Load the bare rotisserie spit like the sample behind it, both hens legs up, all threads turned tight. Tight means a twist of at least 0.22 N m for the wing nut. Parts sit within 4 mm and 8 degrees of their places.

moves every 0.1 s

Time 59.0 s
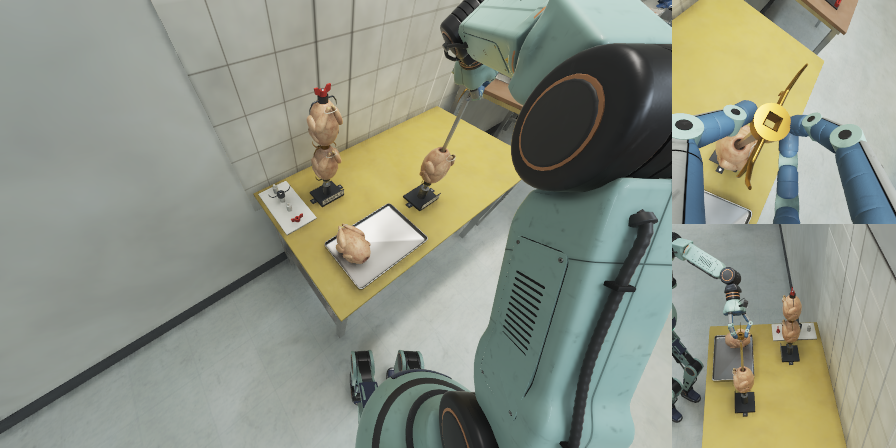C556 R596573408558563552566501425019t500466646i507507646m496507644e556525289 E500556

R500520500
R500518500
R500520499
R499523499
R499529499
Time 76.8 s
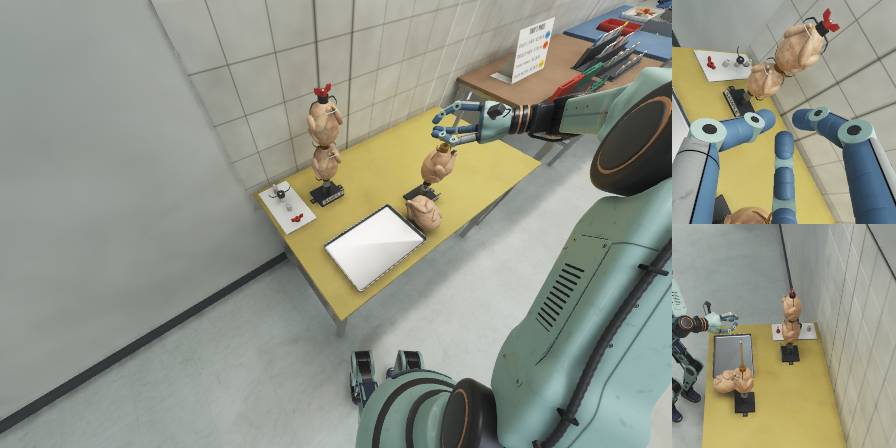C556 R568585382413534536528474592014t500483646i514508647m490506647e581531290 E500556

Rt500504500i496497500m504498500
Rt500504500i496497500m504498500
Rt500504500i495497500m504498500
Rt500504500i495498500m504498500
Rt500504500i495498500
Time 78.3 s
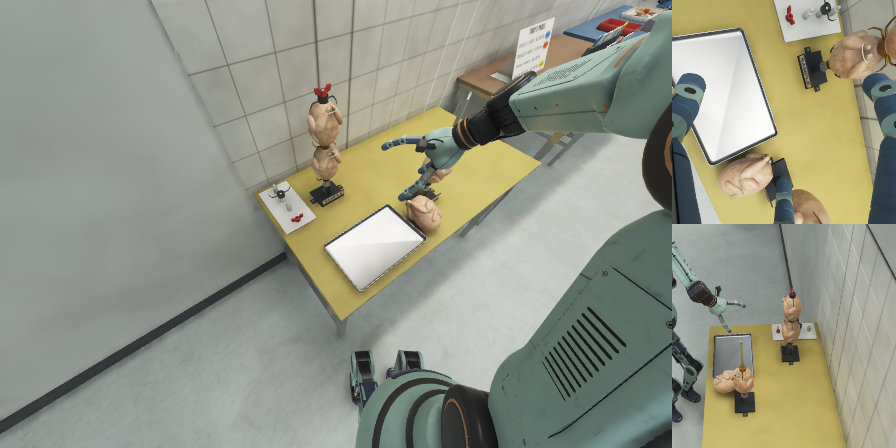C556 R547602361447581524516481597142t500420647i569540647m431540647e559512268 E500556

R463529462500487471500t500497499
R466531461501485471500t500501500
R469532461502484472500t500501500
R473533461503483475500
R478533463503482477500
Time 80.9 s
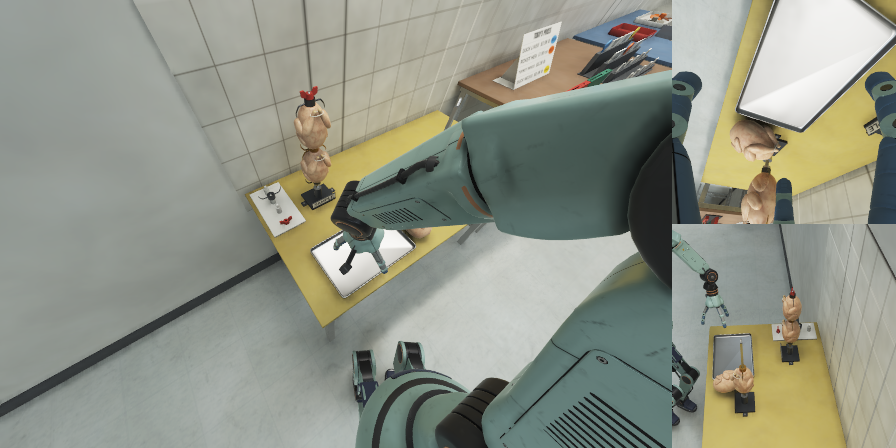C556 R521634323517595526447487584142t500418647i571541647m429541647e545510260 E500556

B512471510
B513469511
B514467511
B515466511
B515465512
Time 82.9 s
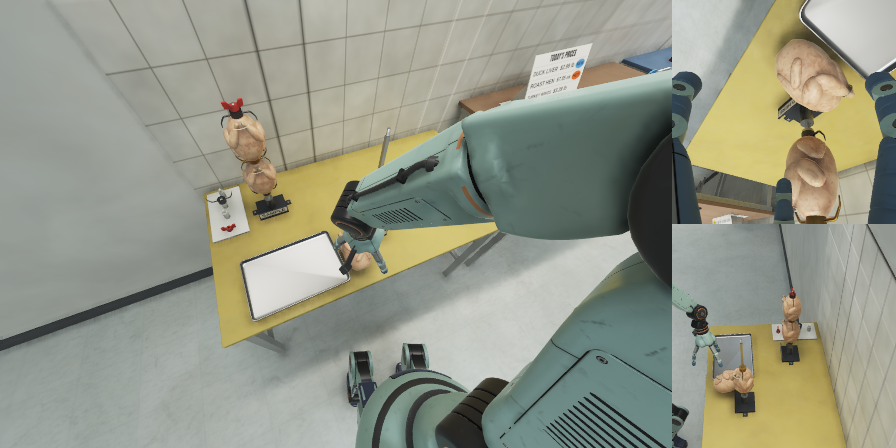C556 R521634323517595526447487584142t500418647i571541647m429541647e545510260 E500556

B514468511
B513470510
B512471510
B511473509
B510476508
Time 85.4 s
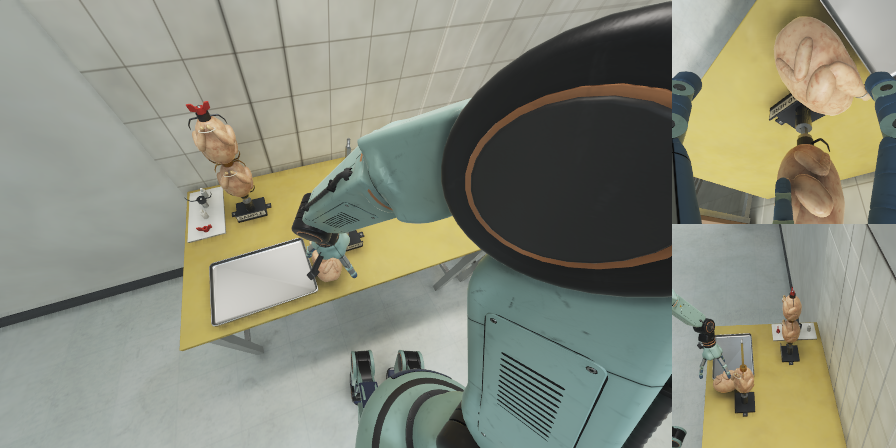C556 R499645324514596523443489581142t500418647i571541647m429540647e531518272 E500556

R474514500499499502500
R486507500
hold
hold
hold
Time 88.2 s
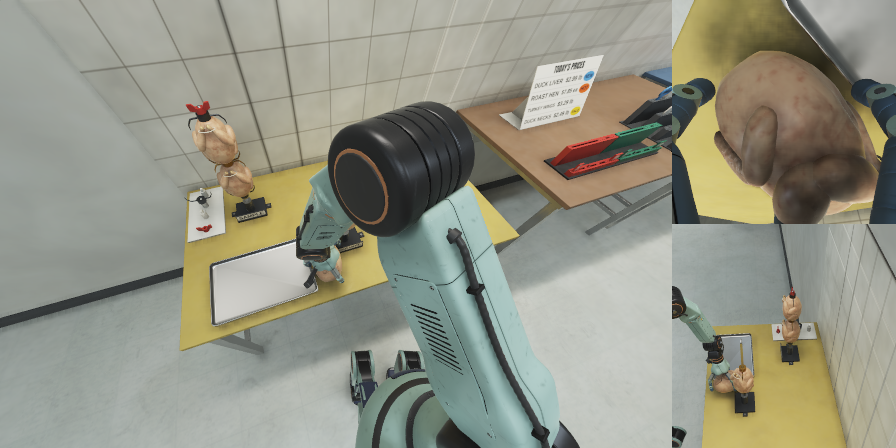C556 R495675329513596523444488582126t500428647i561535647m439535647e516537289 E500556

Rt500503500i496498500m503498500
Ri496498500m503498500
Rt500503500i496498500m503498500
Rt500503500i496498500m504498500
Rt500503500i496498500
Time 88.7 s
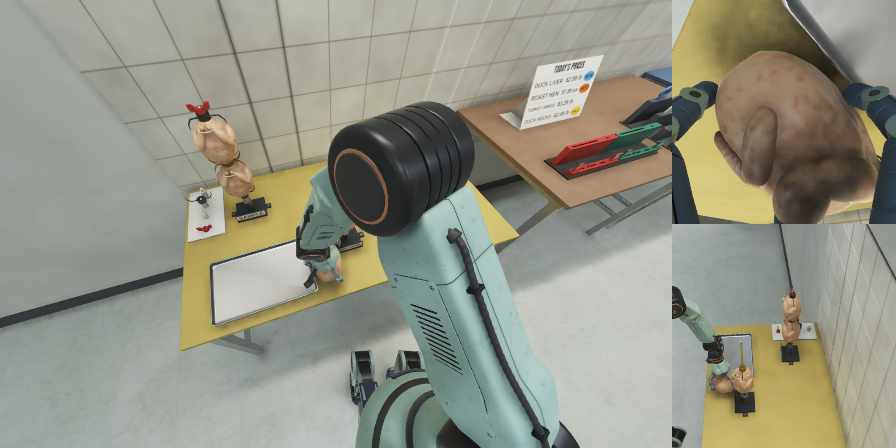C556 R495675329513596523444488582115t500433647i555532647m443533647e516537289 E500556

Rt500503500i496498500m504498500
Rt500503500i496497500m504498500
Rt500499500i500499500
Ri501500500m504498500
Rt500509500i489494500m510494500
Rt500519500i477487499m522487499
Rt500527499i467481495m531482496
Rt500524499m530485496
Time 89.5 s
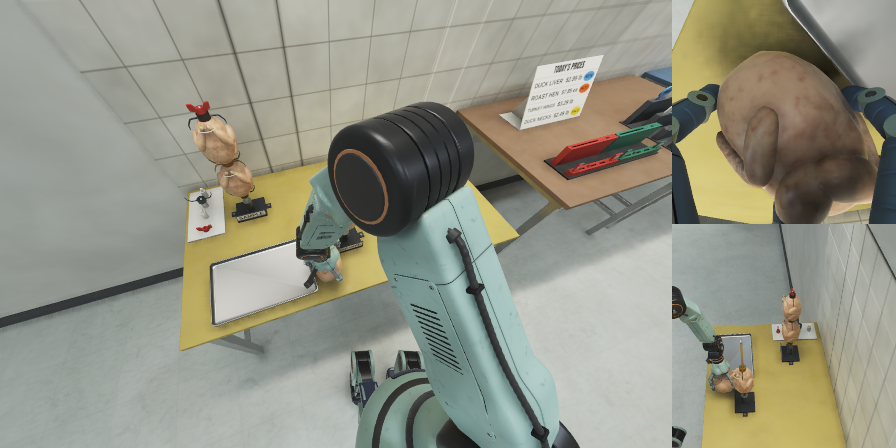C556 R495676329513596523444488582103t500438647i552530647m450526647e516537289 E500556

R499498500m528488496
R500492499i467480495m528490496
R500486498
R500483497m527491496
R500480497
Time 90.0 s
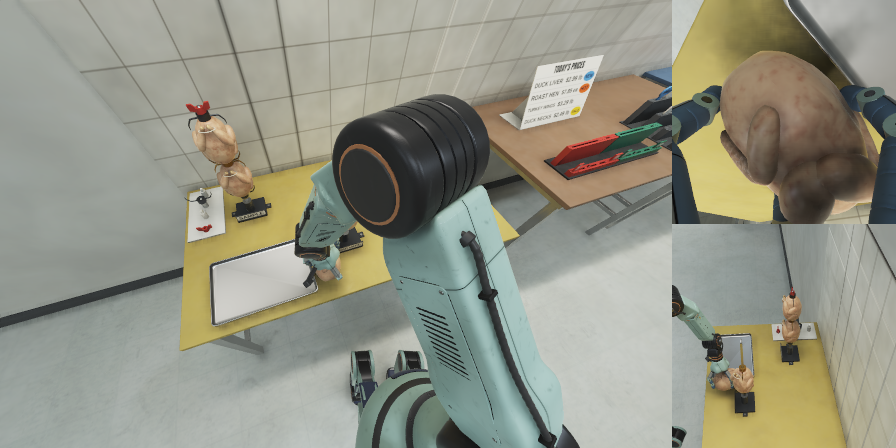C556 R495671328513596523444488582099t500440647i552529647m453525647e517534287 E500556

R500480497
R500483497i468482495m526491496
R500490498
R500495500
hold
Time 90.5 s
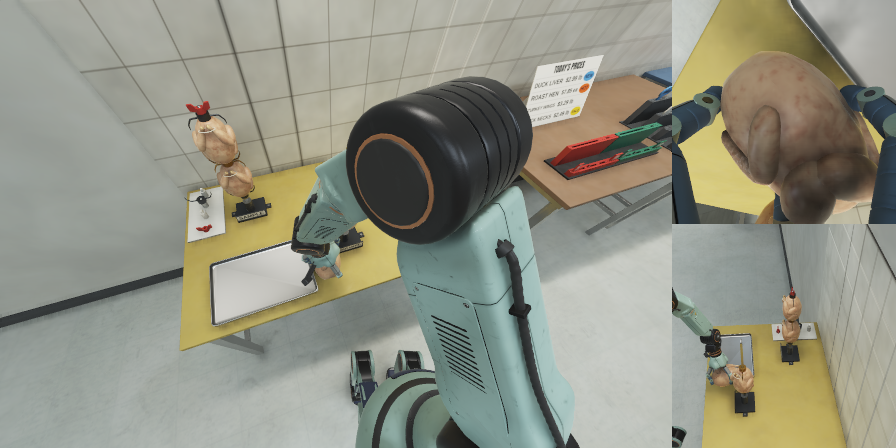C556 R495665327513596523444488582099t500441647i552529647m453526647e520529283 E500556

hold
R500488493m527492496
R499476486
R498465482500499504500
R498459481499496507500
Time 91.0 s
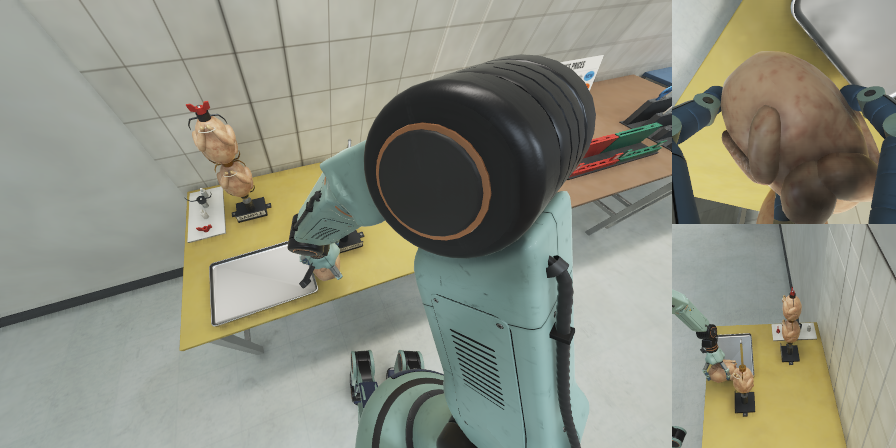C556 R495656322511597524444487582099t500441647i552529647m454527647e525523277 E500556

R498457483498494510500
R497456485498492514500
R498456487498491516500
R498456488499490516500
R498458490501491515500
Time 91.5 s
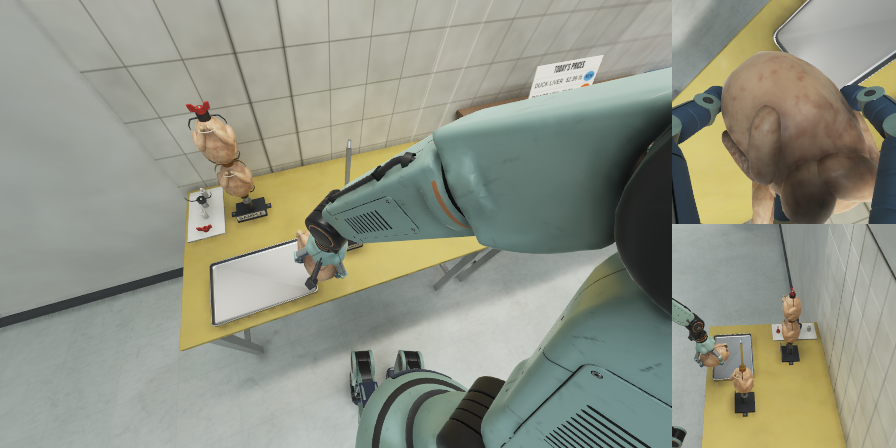C556 R493633314484597521437474573099t500441647i552529647m454527647e544509258 E500556

R499460492502491515500
R500460493502491515500t501520499i468483496m526493496
R500459494503491515500
R501459496505490514500
R502460498506490514500
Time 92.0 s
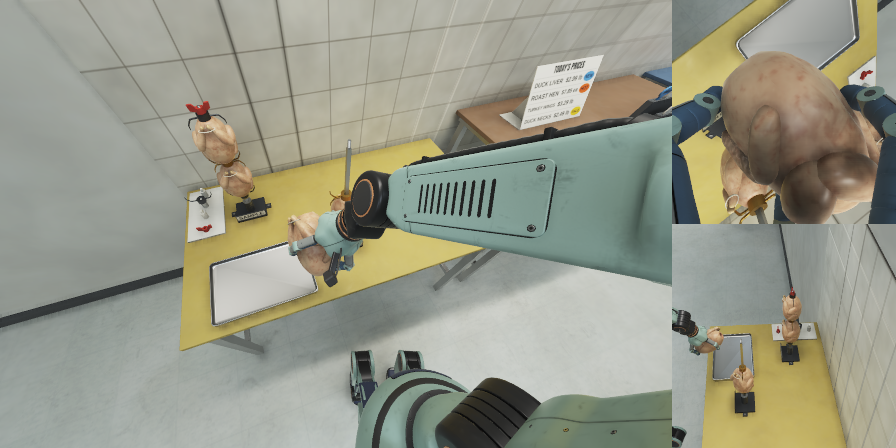C556 R492611310456587521435453559099t500441647i552529647m454527647e558505239 E500556

R503461500506490514500t501519499i467482495
R504460502507490514500
R505461505508490513500
R507462507509490512500
R508463511509490512500
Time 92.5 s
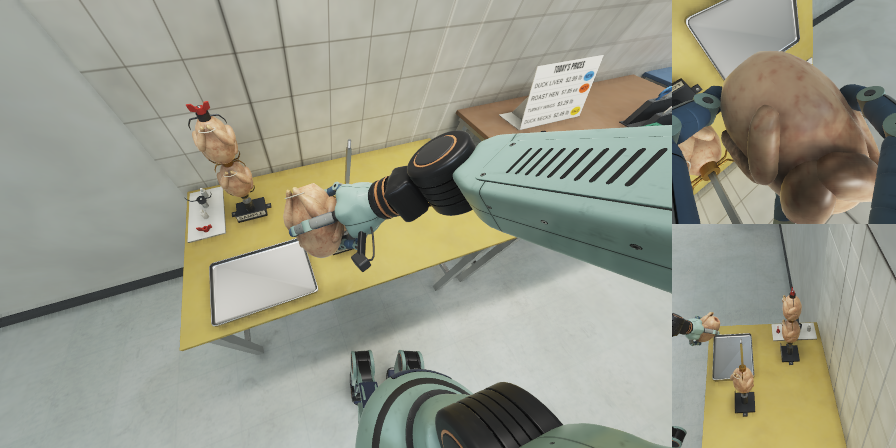C556 R494590312432570521440430539099t500440647i552529647m454527647e560504226 E500556

R510465514509490512500
R512467517510489512500
R513469520510489511500
R514473523509489510500t501519499i466483495m525494496
R515476526509489511500
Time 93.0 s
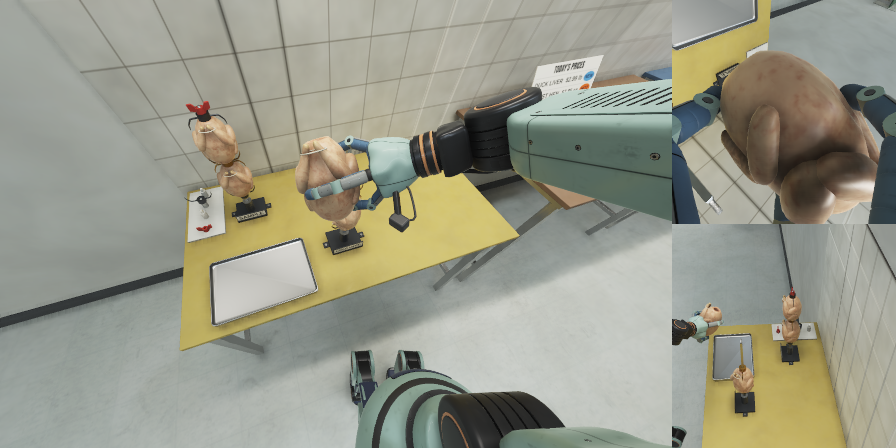C556 R500572322415551516451414514099t500440647i552529647m454527647e555504233 E500556

R516479527509489511500
R516481528509489511500t501519499i467484495
R516484529509489511500t501519499m525495496
R516487529509489510500t501519499i466484495
R517489529510489510500t501519499
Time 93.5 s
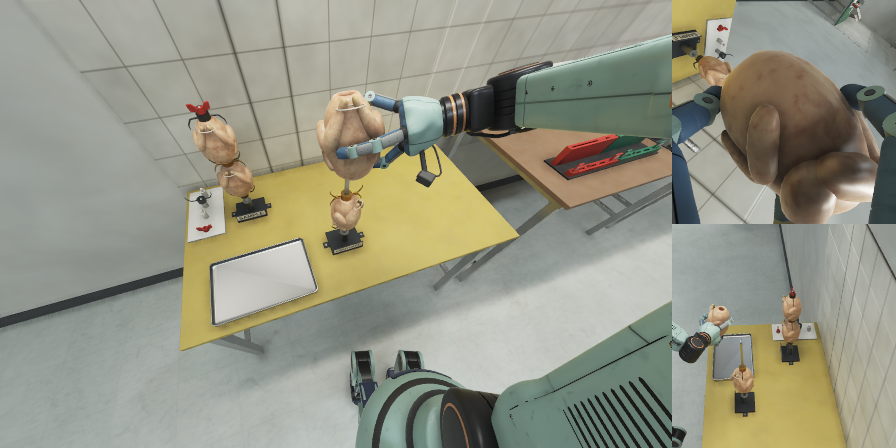C556 R509562337405532503468406489099t500440647i552529647m454527647e556508256 E500556

R516490529510489509500t501519499
R515492529510489508500t501518499m524495496
R514494528511490508500t501518500i467484496
R512495523509492507500t502518500i467485496
R509496517507494505500t502518500i466485496
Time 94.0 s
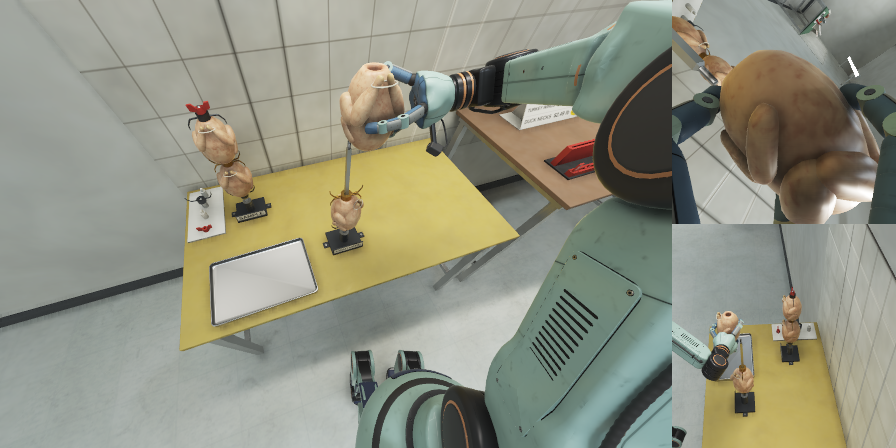C556 R517558352402518488487407466099t500440647i553528647m455527647e561518278 E500556

R505497508504497503500t502519499i465485495m523495497
R502499502502499501500t502519499
R500499499t502519499
Rt502519500i466486496
Rt502518500
Rt502518499i465486495
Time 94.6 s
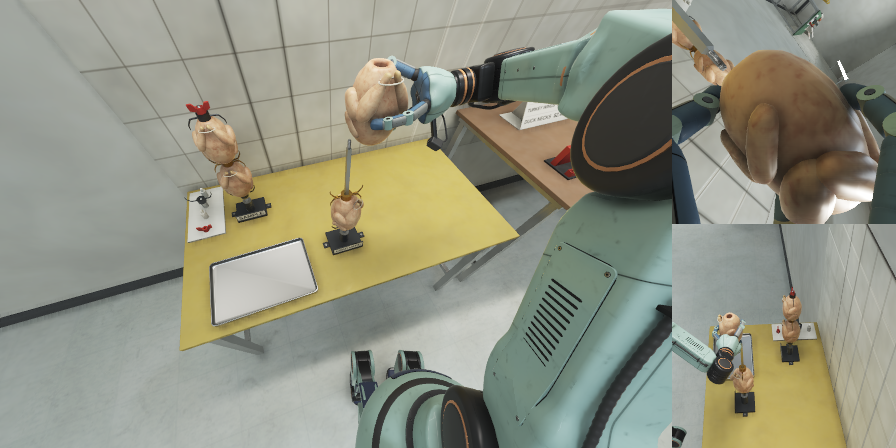C556 R518557354402516486490408461099t500440647i553528647m455527647e562520282 E500556

R495497503499500500500t502518499m523496497
R486495509498500499500t502518499
R480494513497500497500t502518500
R479495514t502518500
R484502510498500498500t502518500
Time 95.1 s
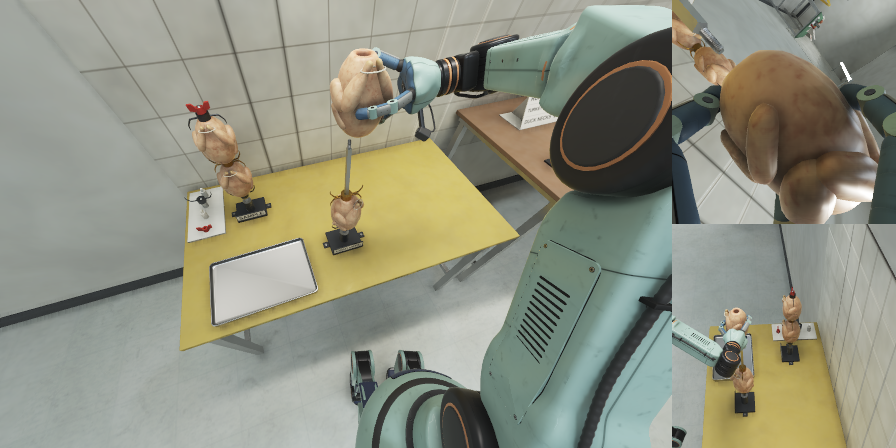C556 R510555359403518485488407464099t500440647i553528647m455527647e560522285 E500556

R492513505t502518499
R498520501t502518499
R501522499t502518499
R501526499t502518500
R501532499t502518500
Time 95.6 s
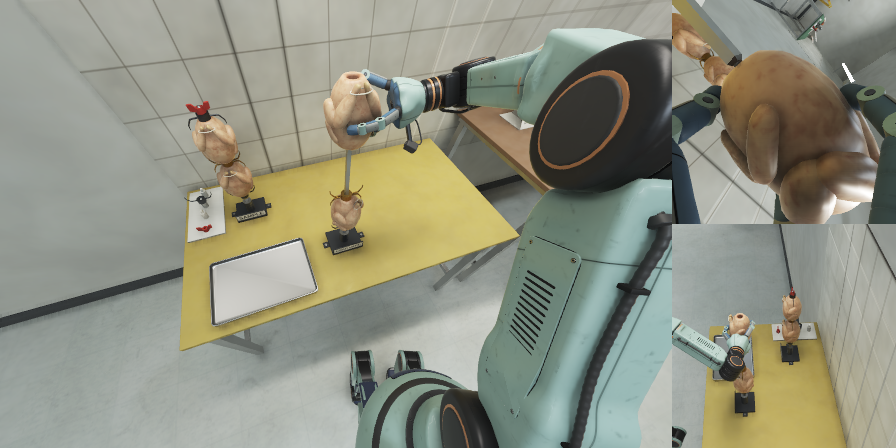C556 R508567360403519485487407465099t500440647i552529647m455527647e560525288 E500556

R501538499t502518500
R501541500t502518499
R500542500t502518499
R500542499t502518499
R500539499t502517499
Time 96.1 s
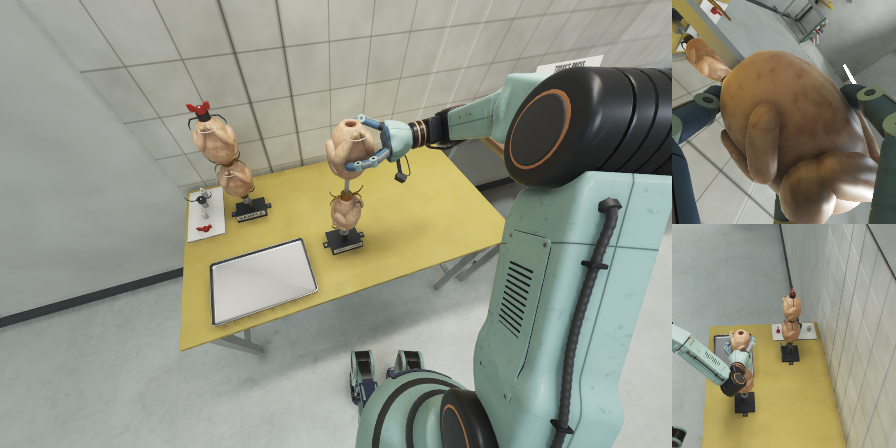C556 R508590360403519485487407465099t500440647i552529647m455527647e560532296 E500556

R501534499t502517499
R501523499t502517499
Rt502517499
Rt502517499i465486495m524497496
R500498500t502517500m524497497
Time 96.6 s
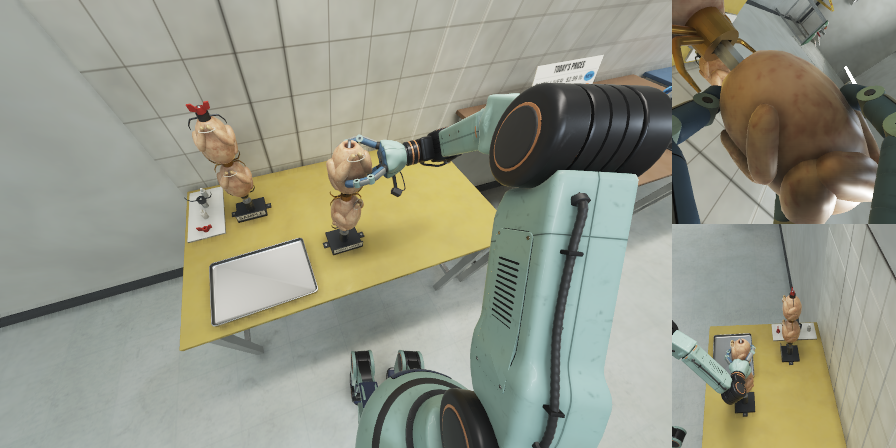C556 R508600360403519485487407465099t500440647i552529647m455527647e561536300 E500556

R500499500t502517500
R500502500500501500500t502517500
R499507500502502501500t502517500
R499510500502501502500t502517500
R499510500t502517500
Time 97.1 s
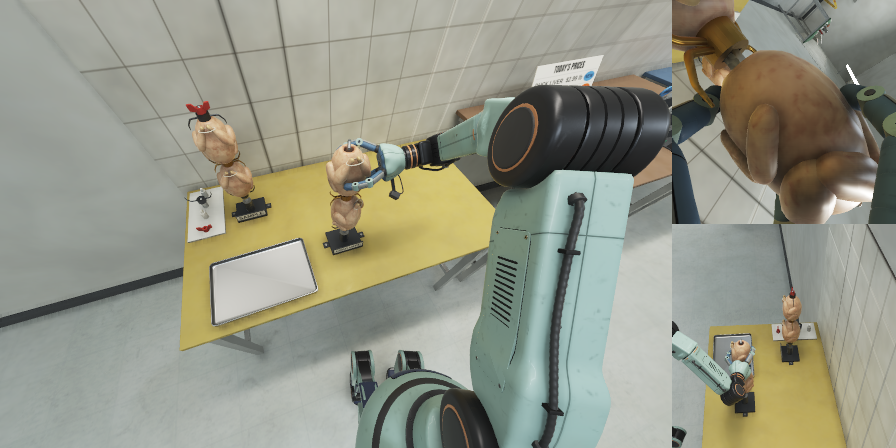C556 R508603360403519487487408464099t500440647i552529647m455527647e561537301 E500556

R500507500t502517500
Rt502517499
Rt502517499
R500499500t502517499
Rt502517500
R500500500t501508500i482493500m512497499
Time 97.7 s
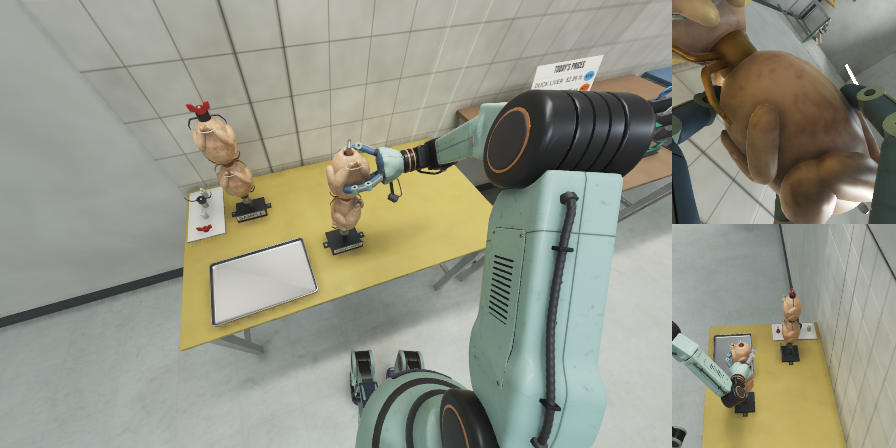C556 R508605360402518487488408463099t500440647i553529647m455527647e561539302 E500556

Rt500500501i500500501m500500501
Rt500498500i502501500m498501500
Rt500496500i503502500m497503500
Rt500492499i507505499m488508499
Rt500480498i517512499m476515498
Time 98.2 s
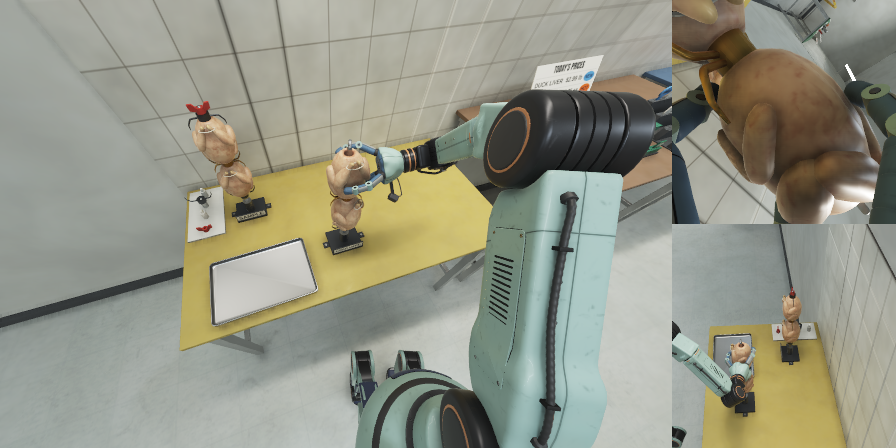C556 R508605360402518487488408464116t500432647i559532647m446532647e561539302 E500556

Rt500483499m479512499
Rt500491500i509506500
R500500500501500500500t500497500m497501500
Ri499500501
Rt500499500
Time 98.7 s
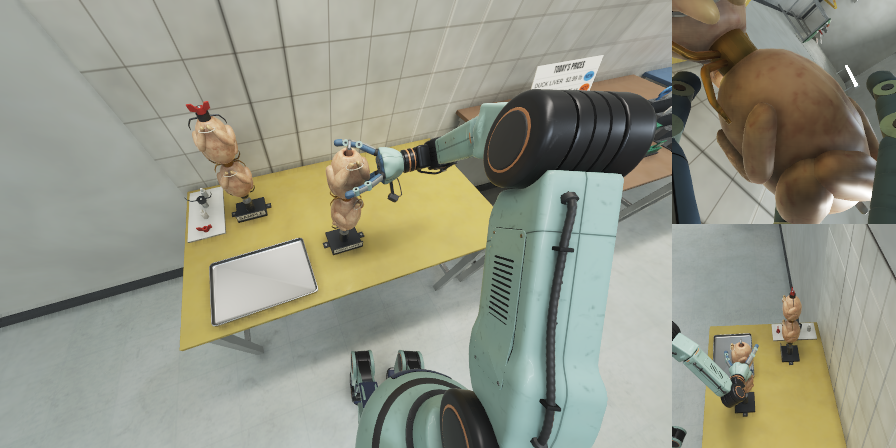C556 R508605360402518487488408463142t500417646i572541647m429541646e561539302 E500556

hold
Rt500501501
hold
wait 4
R502500500
R504500500
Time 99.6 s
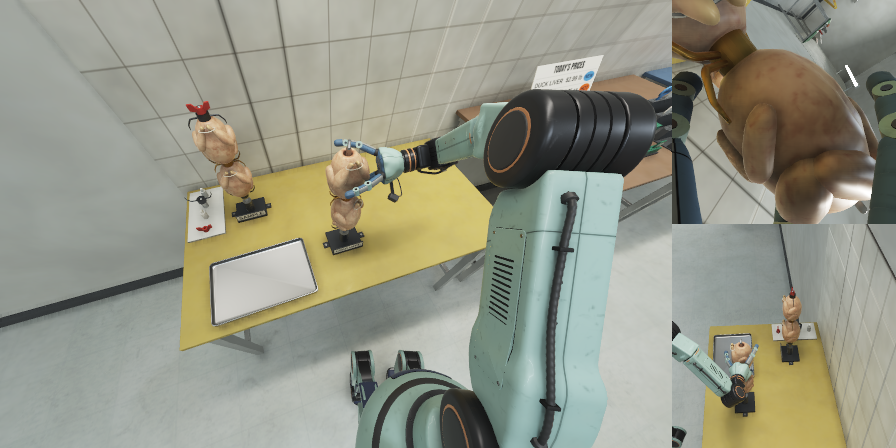C556 R508605360402518487488408463142t500418647i571541647m429541646e561539302 E500556

R509498501
R516497502
R525496503
R532494504
R534493504
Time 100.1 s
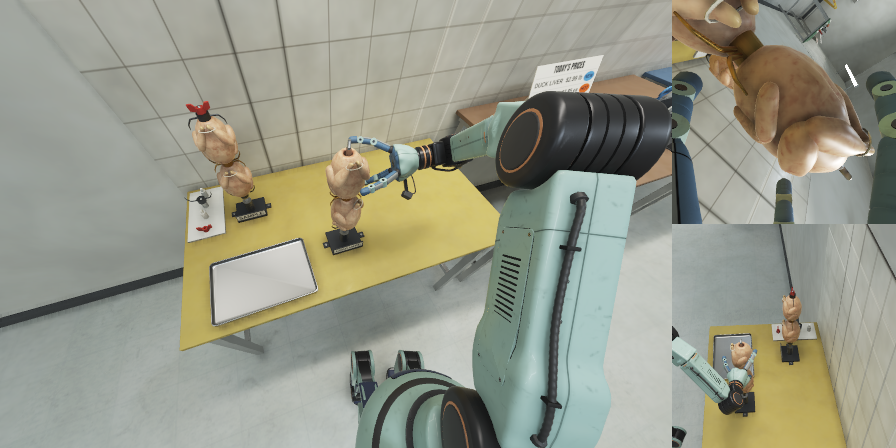C556 R519603362402518487488408463142t500418647i571541647m429541646e566539302 E500556

R531494504
R522496503
R510499501
R502500500
hold
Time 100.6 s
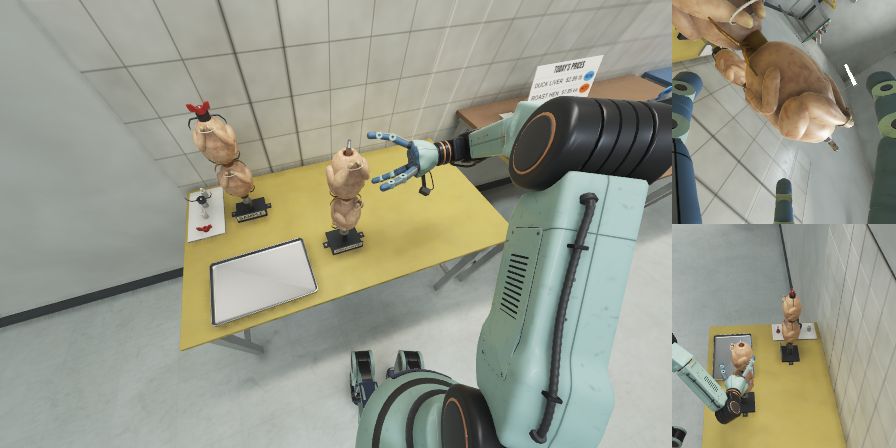C556 R529602363403518487488408463142t500418647i571541647m429541646e570541302 E500556

hold
hold
R500507500495500501500
R501516500491501502500
R503524502487501502500
R505530504484500502500
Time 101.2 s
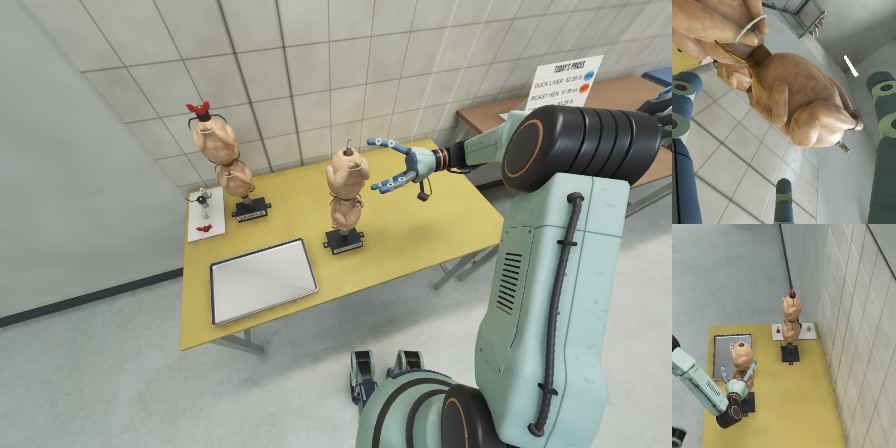C556 R529608363402514486490404475142t500418647i571541647m429541646e572546306 E500556

R507538507480499503500
R507545508477499503500
R505549503476499503500
R501550496476499504500
R497544490479499504500
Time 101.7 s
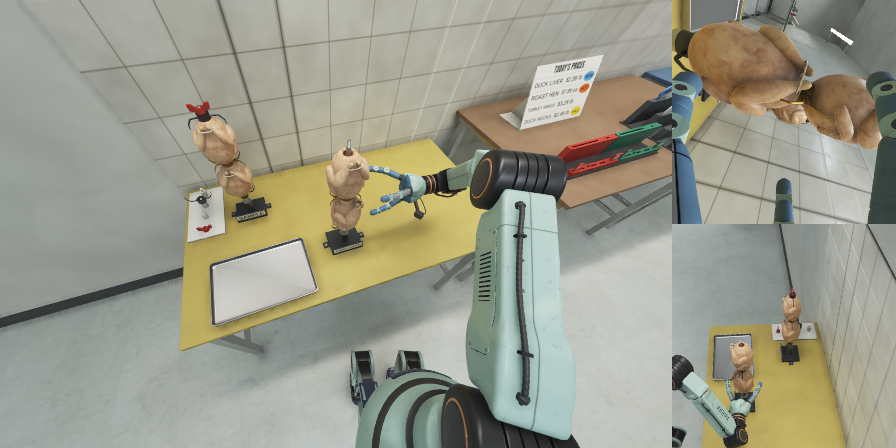C556 R532632364402501480496402517142t500418647i571541647m429541646e575571317 E500556

R495536487483498503500
R495528487487498502500
R496521490490499501500
R498511494
R500503498499500500500
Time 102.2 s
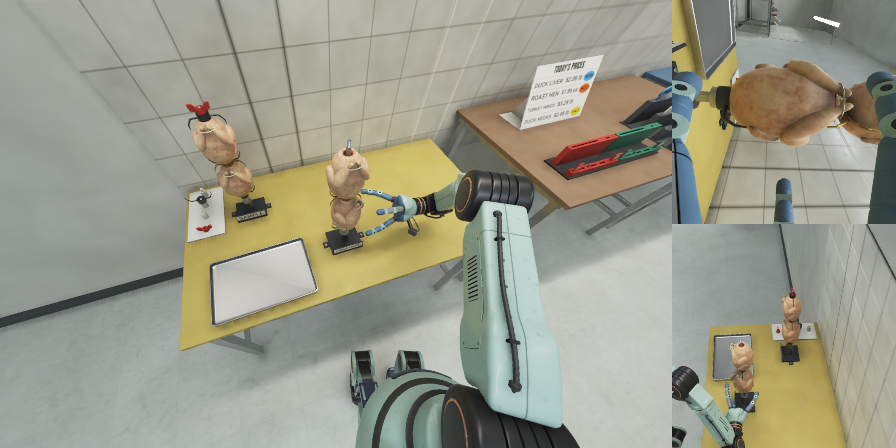C556 R530645359403493479499408538142t500418647i571541647m429541646e575582320 E500556

R500500500
hold
R499500500
R492499498500499500500
R483499497
R478499496500499500500
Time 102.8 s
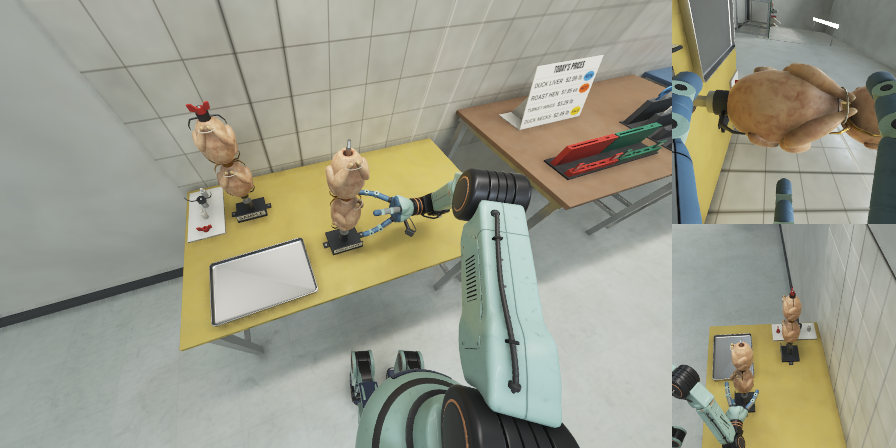C556 R526645358403492478498408538142t500418647i571541647m429541646e573582320 E500556

R478498496500499500500
R478498496500499500500
R478498495500498500500
R478499496
R481499496
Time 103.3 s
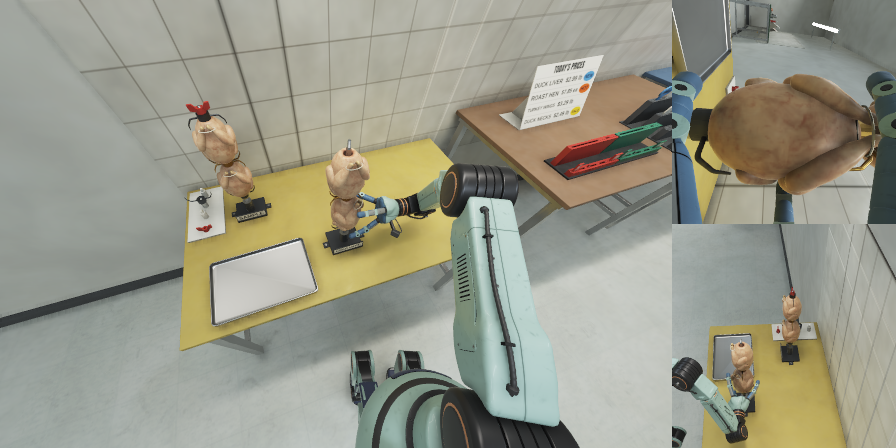C556 R514644356403492475497408538142t500418647i571541647m429541646e566579321 E500556

R489499498
hold
R500500500
hold
Rt500505500i495497500m505497500
hold
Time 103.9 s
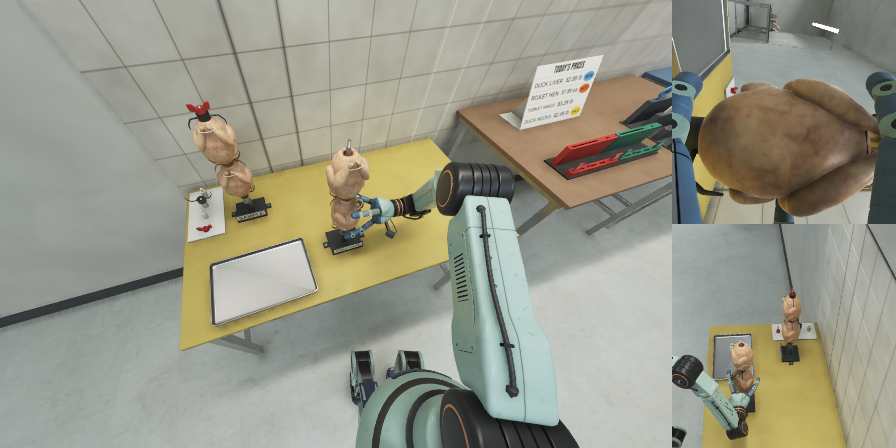C556 R511644355403492475497408538142t500419647i570540647m430540647e564578321 E500556

Rm504498500
Rt500503500i497498500m504498500
Rt500503500i497498500m504498500
Rt500503500i497498500m504498500
Rt500503500i497498500m504498500
Rt500503500i497498500m504498500
Rt500503500m504498500
Rt500503500i497499500m504498500
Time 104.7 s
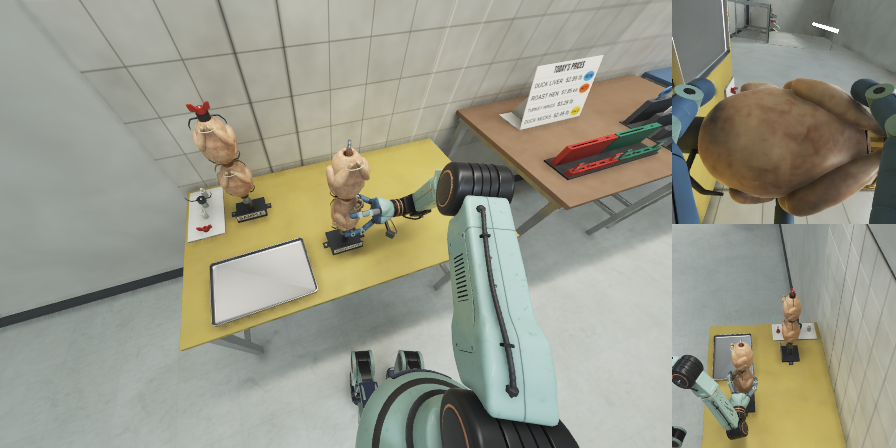C556 R511644355403492475497408538124t500429647i561535647m441534647e564578321 E500556

Rt500503500i497499500m499500500
Rt500503499i501501499
Rt500503499
Rt500503500
Rt500503500
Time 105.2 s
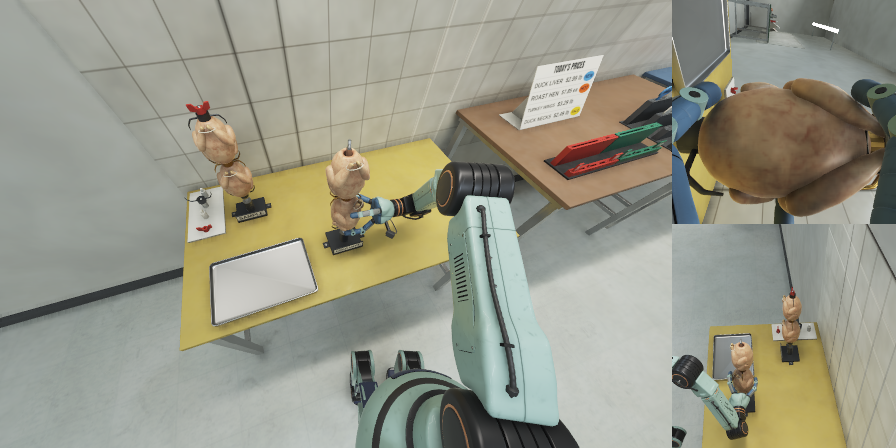C556 R511644355403492475497408538121t500434646i561535646m440535647e564578321 E500556

Rt500503500
hold
Rt500501501i494497502m505497501
Rt500507501i486492502m514492502
Rt500514501i478487502m522488502
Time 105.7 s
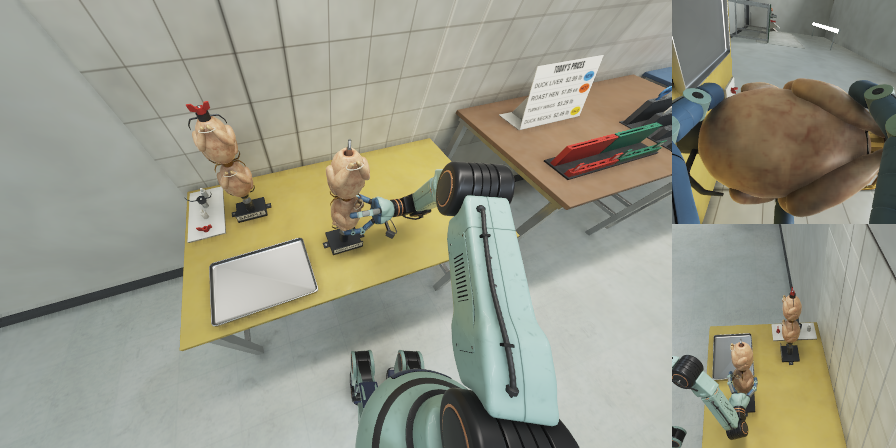C556 R511644355403492475497408538118t500436647i559534647m441534647e564578321 E500556

Rt500516501i479488501m522488501
Rm522488501
Rt500513500i483492501m522487501
R500500500501499500500m523487501
Rt500512500i486495501m523486501
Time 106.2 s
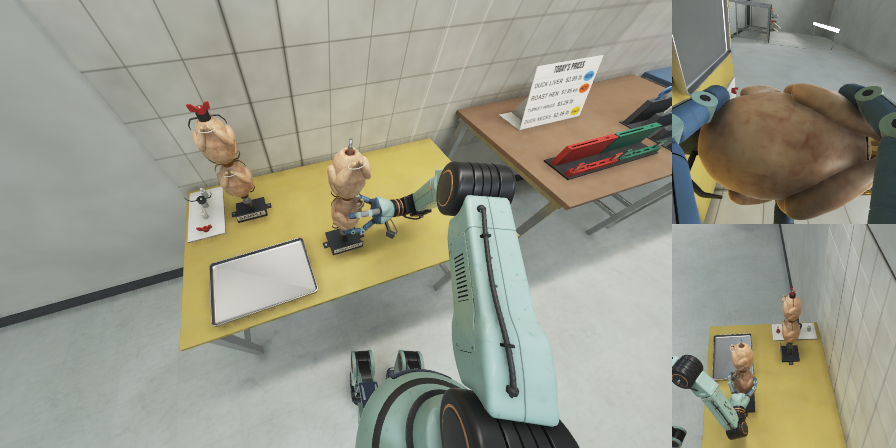C556 R511644355403493475497408539108t500440647i552529648m442533647e564578321 E500556

Rm523486500
hold
R499500500500503501500
R499500499500506501500m522485500
R499500498501509500500
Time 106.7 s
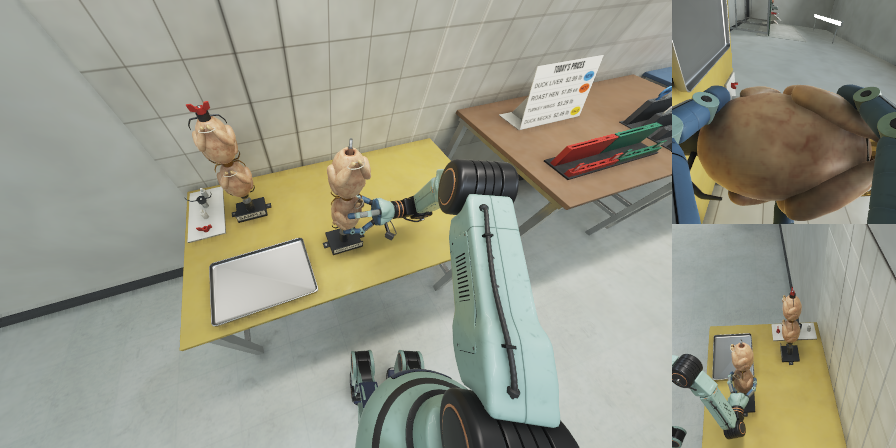C556 R511644355402493479499408539107t500441647i551528648m443532647e565576320 E500556

R498500497501512500500
R498500497500514501500i488497500
R498500497500515501500
R498500497500517500500t499511500i488498500m522484500
R497500497500516500500t499510500m520485500
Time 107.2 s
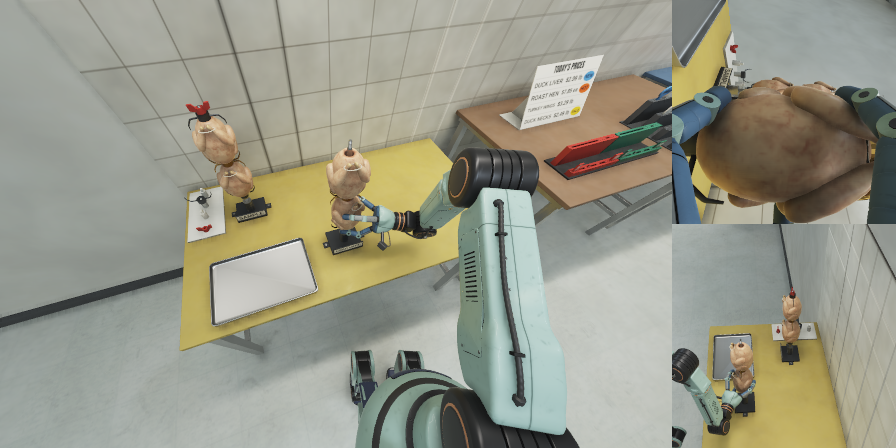C556 R510644354401492509511408537105t500442647i549528648m442532647e566568318 E500556

R497500497500516500500
R497500498500516500500
R497500498500516501500t499510500i490499500m521484500
R497500498500516501500
R497500499500516500500
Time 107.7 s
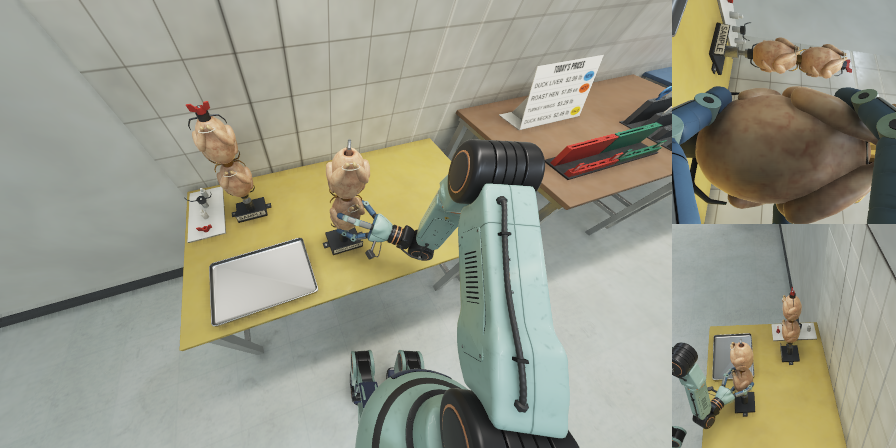C556 R508644354407492536521408532104t500442647i548528648m442531647e563563316 E500556

R497500499499515500500
R498500499499514500500t499510500i491499500
R498500499500512500500t499510500i492499500
R498501499500509500500t499510500m523484500
R499500499500506501500t498510500
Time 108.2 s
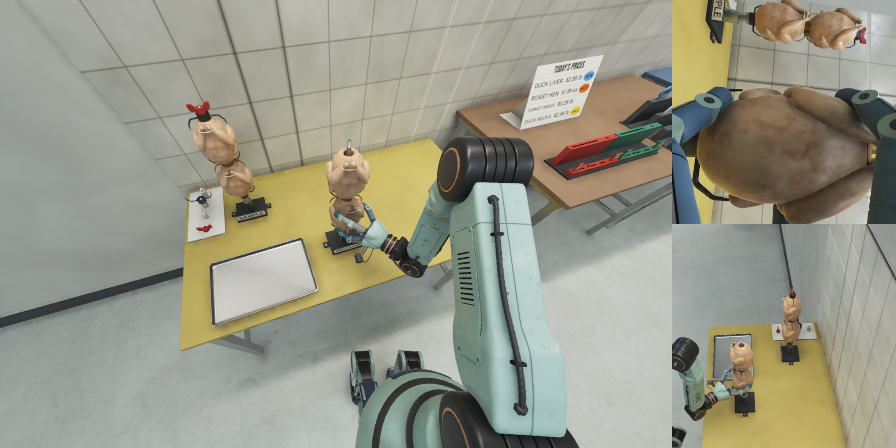C556 R508644354419493558527408527104t500443647i548529648m442531647e558562316 E500556

R500500500t498509500i493498500m522485500
Rt498509500m523485500
Rt498509500m524484500
Rt498509500
R499500500500501500500t498509500m523484500
R499500500500503500500t498509500i492499501m522484500
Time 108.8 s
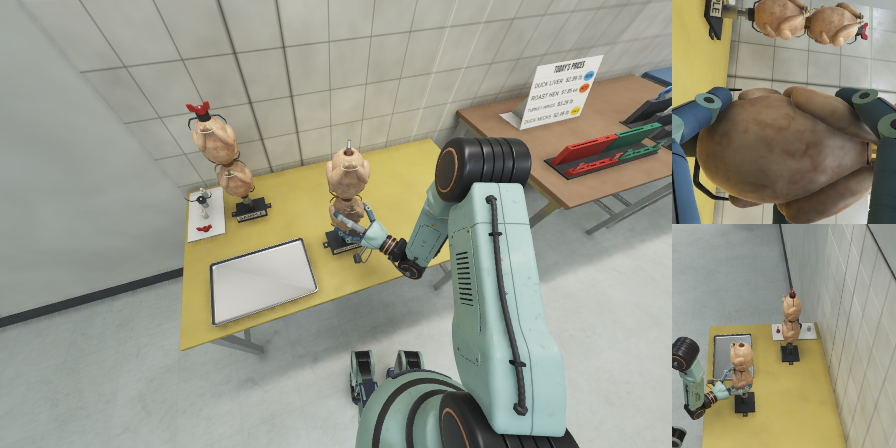C556 R507644354420493560528408527104t500442647i549528648m442531647e557562316 E500556

R498500500501505500500t498509500
R497500500501507500500t498509500
R497500500500508500500t498509500
R496500500500509501500t498509500
R496500500500509501500t498509500m521485500
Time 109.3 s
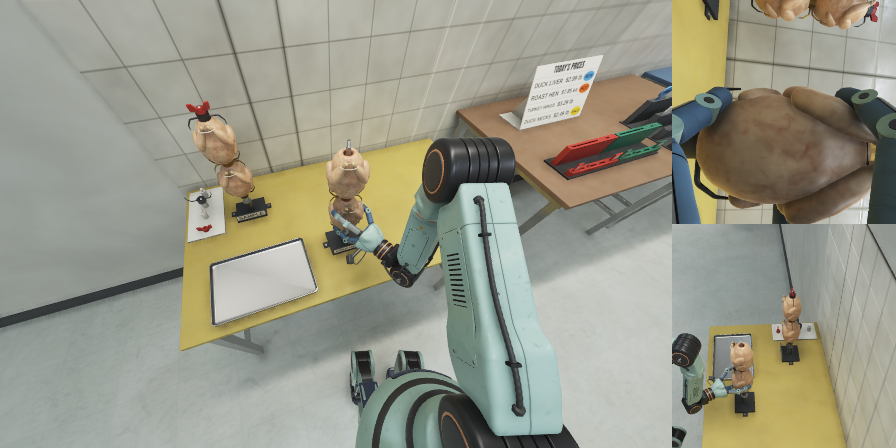C556 R506644354429492570532408522104t500442647i549529648m442531647e552562316 E500556

R497500500500508500500t498509500
R498500500500507500500t498509500
Rt498509500m522484500
Rt498509500m521485500
Rt498509500m522484500
Rt498509500
Rt498509500
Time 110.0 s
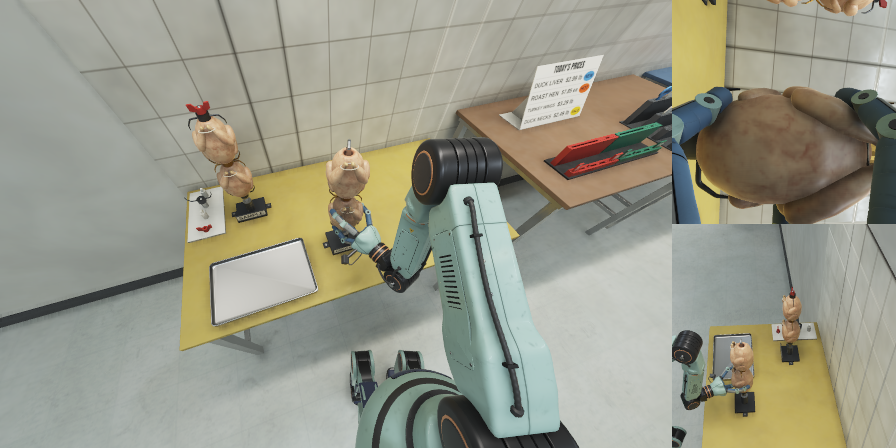C556 R506644354435493575533408520104t500443647i548529648m442531647e547562316 E500556

R500500500501498500500t498509500
R501500500501495500500t498509500i493499500
R502501501500492500500t498509500m522485500
R502500501500490500500t498509500m523484500
R502500501500489500500t498509500
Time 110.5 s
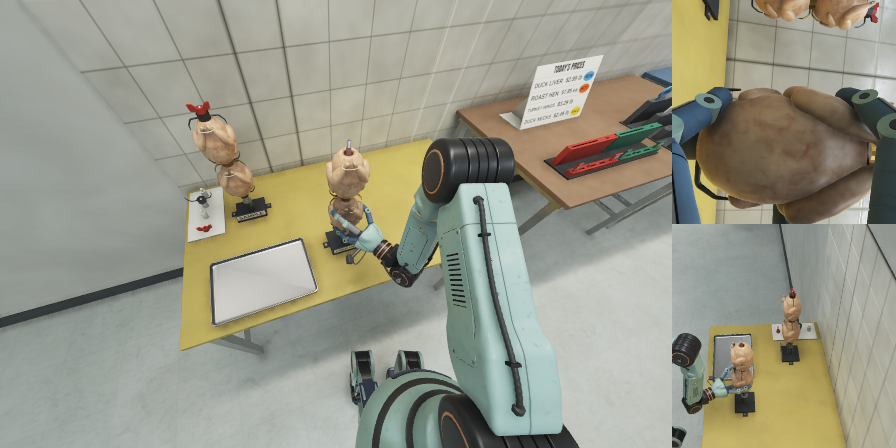C556 R507644354427493568531408523104t500443647i549529648m442531647e552562316 E500556

R502500500500488500500t498509500
R502500500500489500500t498509500m524483500
R502500501500491501500t498509500m523484500
R501501501501493500500t498509500
R501500500501495500500t498509500i492500500
